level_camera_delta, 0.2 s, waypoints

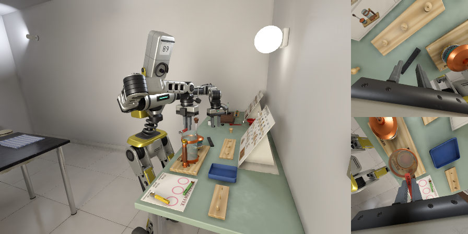R 51 292 868, 0 100 0, 80 0 -59, 11. L 257 372 1131, 0 100 1, -94 0 -33, 35. Base. Camera 1314, -1 26 97, 100 5 0

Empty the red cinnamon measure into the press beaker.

R530501541501516500497 L500500500500500500500 B500500500
